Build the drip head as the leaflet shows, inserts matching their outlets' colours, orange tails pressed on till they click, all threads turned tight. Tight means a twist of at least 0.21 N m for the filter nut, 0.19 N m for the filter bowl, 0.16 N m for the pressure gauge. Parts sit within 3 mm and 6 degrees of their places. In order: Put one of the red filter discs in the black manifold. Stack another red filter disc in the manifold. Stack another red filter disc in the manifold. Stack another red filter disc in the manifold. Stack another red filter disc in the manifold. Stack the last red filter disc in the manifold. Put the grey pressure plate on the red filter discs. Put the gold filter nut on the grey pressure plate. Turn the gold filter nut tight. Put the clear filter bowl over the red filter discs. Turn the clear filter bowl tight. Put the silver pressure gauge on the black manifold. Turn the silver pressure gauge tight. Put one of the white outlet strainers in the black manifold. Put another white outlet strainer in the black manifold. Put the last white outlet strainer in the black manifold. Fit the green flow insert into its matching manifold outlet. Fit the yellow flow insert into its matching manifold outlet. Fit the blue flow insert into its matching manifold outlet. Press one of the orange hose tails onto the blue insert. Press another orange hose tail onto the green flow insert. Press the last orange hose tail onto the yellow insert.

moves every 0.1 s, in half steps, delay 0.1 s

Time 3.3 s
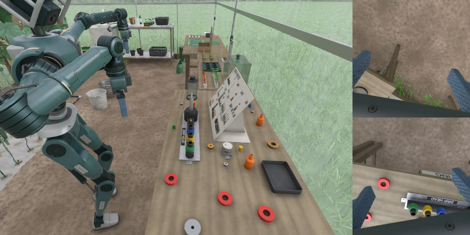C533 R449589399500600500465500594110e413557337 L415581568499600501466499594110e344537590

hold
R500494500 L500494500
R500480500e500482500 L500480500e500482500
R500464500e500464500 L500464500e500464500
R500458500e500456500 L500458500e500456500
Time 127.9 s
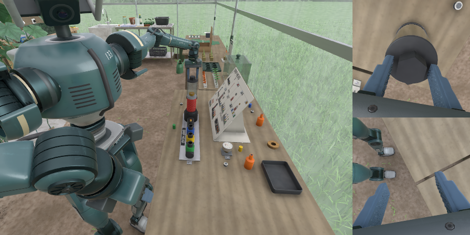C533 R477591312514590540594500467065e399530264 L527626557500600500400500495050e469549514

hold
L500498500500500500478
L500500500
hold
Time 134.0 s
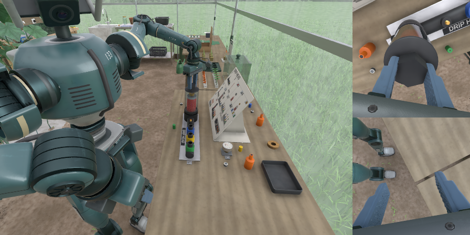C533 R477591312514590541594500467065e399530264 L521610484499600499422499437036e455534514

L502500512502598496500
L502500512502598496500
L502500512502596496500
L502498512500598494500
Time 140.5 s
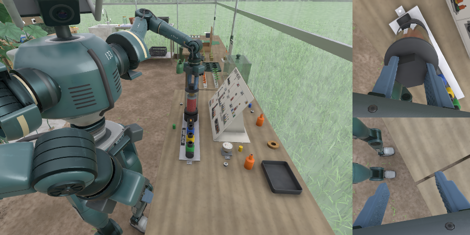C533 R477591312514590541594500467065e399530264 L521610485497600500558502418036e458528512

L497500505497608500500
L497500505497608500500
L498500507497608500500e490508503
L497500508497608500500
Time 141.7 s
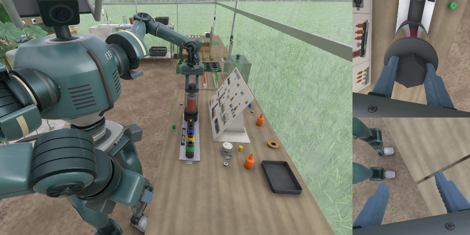C533 R477591312514590541594500467065e399530264 L521610484500600501406500533036e455533514

L503500510497608500500e491506502
L503500510497606500500e496508501
L505500509497606500500e498508501
L505500509497600500500e498508501
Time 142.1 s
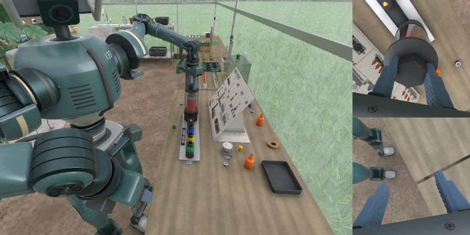C533 R477591312514590541594500467065e399530264 L520610484500600500458500591036e454534514

L505500509497564500500
hold
hold
hold
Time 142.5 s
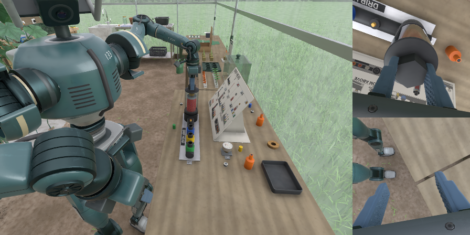C533 R477591312515590541594500467065e399530264 L520610484500600500496500600036e454534514

L505500506
L504500505497500500513
hold
hold
hold
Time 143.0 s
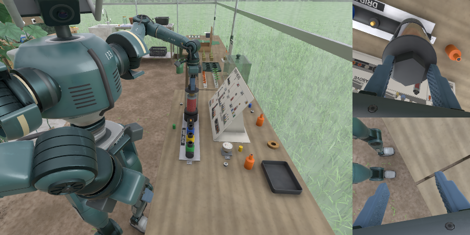C533 R477591312514590540594500467065e399530264 L521611485501600499496501600049e454534514

L499500498498492501500
L500500500498454501500
L500500500498414501500
L500500500500396500500e499496498
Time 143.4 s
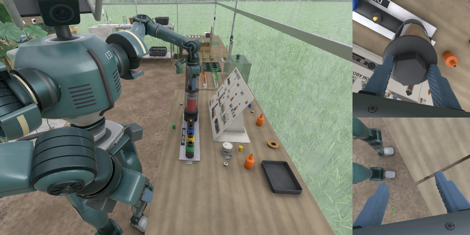C533 R477591312514590540594500467065e399530264 L521611485500600498464502593049e454533514

L500500500500392500500
L500500500498394501500
L500500500498392501500e500496500
L501500502500392500500
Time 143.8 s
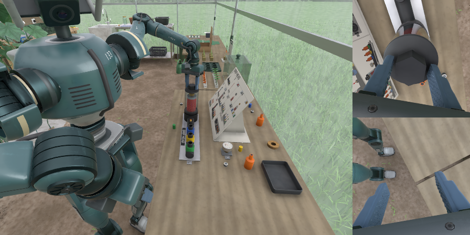C533 R477591312514590540594500467065e399530264 L521611485501600499412501548049e454532514

L500500500500392500500
L500500500500394500500e502494499
L500500500497392500500
L500500500497390500500
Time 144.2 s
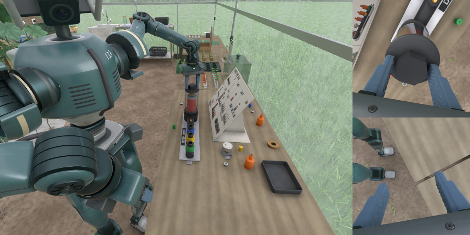C533 R477591312514590540594500467065e399530264 L521611485502600500405502470049e454531513

L500500500500392500500e502494499
L500500500500394500500
L500500500498394501500
L500500500498392501500e504496499
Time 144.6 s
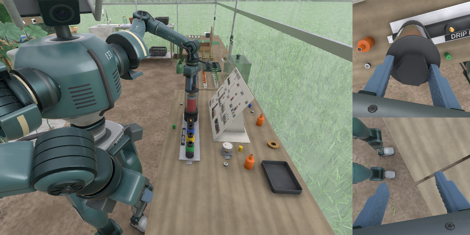C533 R477591312514590540594500467065e399530264 L521611485501600501456501410049e455530513

L500500500500394500500
L500500500500392500500
L500500500498392501500e504496499
L500500500498392501500
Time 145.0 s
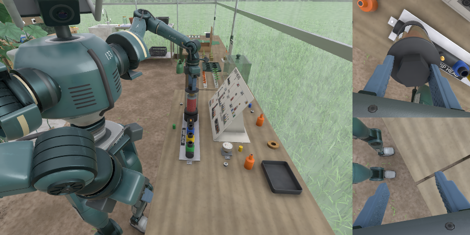C533 R477591312514590540594500467065e399530264 L521611485500600501544501410049e456528513

L500500500500392500500
L500498500500392500500e502494499
L499500498500392500500
L500500500497394500500
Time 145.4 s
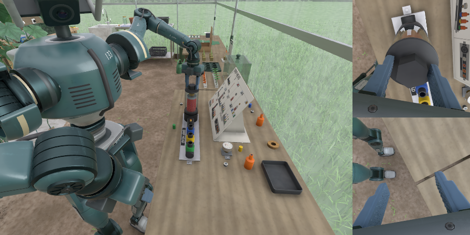C533 R477591312514590540594500467065e399530264 L521610485499600501592501460049e457527512

L500500500497392500500e500494497
L500500500500394500500
L500500500500400500500
L500500500498436501500
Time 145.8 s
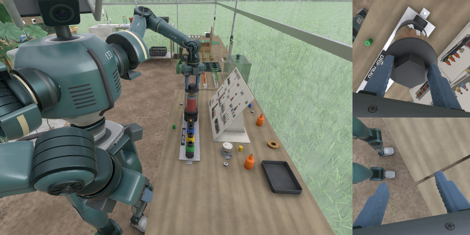C533 R477591312514590540594500467065e399530264 L521611485500600500589500545049e457524511

hold
hold
L500500500500500500480
hold
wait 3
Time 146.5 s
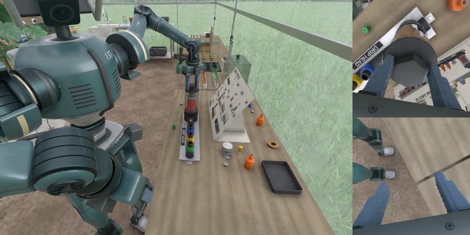C533 R477591312514590540594500467065e399530264 L521611485499600499584501554049e457524511

hold
hold
hold
L503500500502508499500
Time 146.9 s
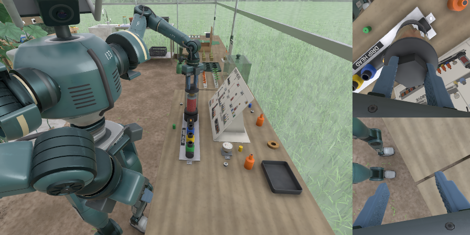C533 R477591312514590540594500467065e399530264 L520611485499600499584501554036e457524511

L503500500502546499500e498510504
L501500502502586499490
L501500502502602499500
L501500502502606499500e497510503
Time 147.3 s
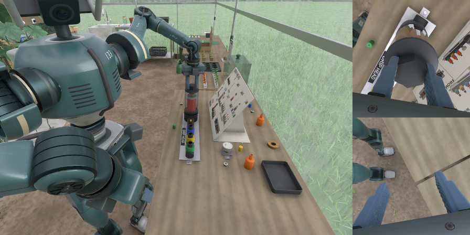C533 R477591312514590540594500467065e399530264 L521611485498600500600502505036e457526512

L501500502502608499500
L500500500502608496500
L498500501502608496500e490508503
L498500501502606496500
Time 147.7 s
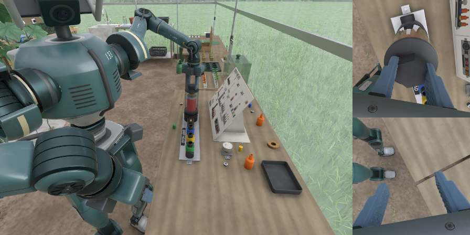C533 R477591312514590540594500467065e399530264 L521611485499600501573501431036e457528512

L498500501502608496500
L497500503500606497500
L497500503500606497500e487508503
L498500504500606497500
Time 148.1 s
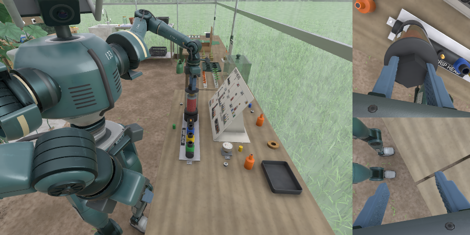C533 R477591312514590541594500467065e399530264 L521611484499600501511501401036e457528513

L497500505500606497500
L497500505500608497500
L497500505499606496500e486508502
L498500507499606496500
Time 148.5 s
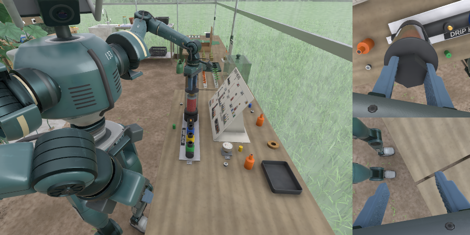C533 R477591312514590541594500467065e399530264 L521611484500600501435501424036e456530513

L498500507499608496500
L499500508500606497500e488506502
L499502508500606497500
L499502508499606496500
